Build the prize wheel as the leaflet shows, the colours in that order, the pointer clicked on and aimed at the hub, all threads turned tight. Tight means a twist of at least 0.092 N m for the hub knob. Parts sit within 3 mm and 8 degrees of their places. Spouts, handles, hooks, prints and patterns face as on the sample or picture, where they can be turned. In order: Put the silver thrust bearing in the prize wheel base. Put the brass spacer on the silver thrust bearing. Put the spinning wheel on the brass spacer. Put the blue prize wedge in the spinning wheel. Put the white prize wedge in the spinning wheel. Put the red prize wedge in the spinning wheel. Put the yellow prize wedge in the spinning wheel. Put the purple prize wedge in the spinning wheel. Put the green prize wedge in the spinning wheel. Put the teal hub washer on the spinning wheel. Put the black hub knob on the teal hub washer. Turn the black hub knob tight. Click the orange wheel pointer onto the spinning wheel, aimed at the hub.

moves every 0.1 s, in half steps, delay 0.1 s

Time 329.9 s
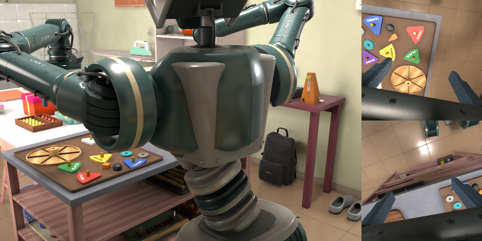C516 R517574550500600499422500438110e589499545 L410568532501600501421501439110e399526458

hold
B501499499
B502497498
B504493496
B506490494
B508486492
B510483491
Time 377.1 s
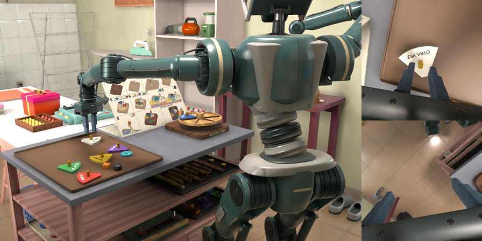C516 R618574641500600499403500474110e682499608 L406621621500600500438500422027e444548559

L500520504500492500500
L500526504500492500500
L500528502500492500500
L500522502
L500514502
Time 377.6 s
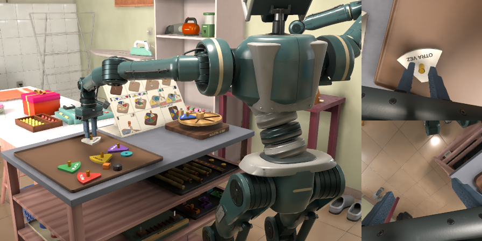C516 R618574641500600499403500474110e682499608 L405627622500600500443500418027e444550561

L500506500
hold
hold
L500500500500500500473
hold
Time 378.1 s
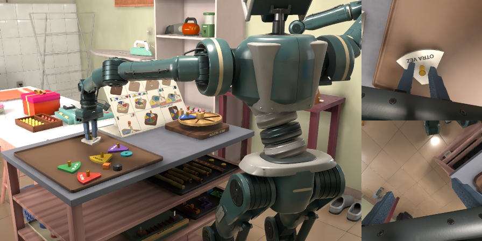C516 R618574641500600499403500474110e682499608 L405628622500600500443500418021e445551562

hold
hold
hold
hold
L500496500
L500488500
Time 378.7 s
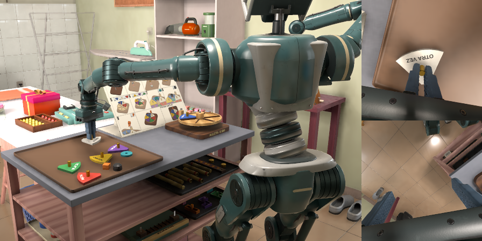C516 R618574641500600499403500474110e682499608 L406628622500600500443500418010e445551562

L504478498500496500500
L514470494500492500500
L538466487500482500500
L571466475500468500500
L601470474500456500500
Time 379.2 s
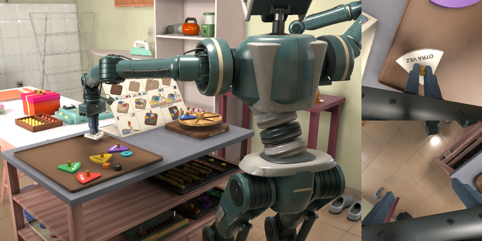C516 R618574641500600499403500474110e682499608 L414621619499600500455500411010e443547552

L620472481500448500500
L628474493500444498500
L630474511502444498500
Re500500500 L627474529500444498500e499488524
L623476547500442498500
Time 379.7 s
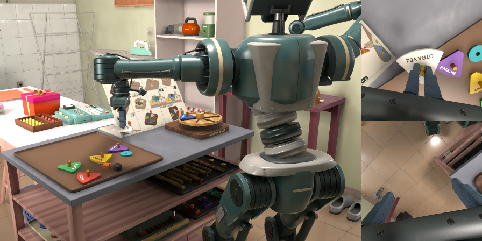C516 R618574641500600499403500474110e682499608 L443614618499600501498501400010e442546543

L617476562500442500500
L610478572500442500500
L602480580500442500500
L598480588500442500500e532486607
L594480592502442500500e544482611
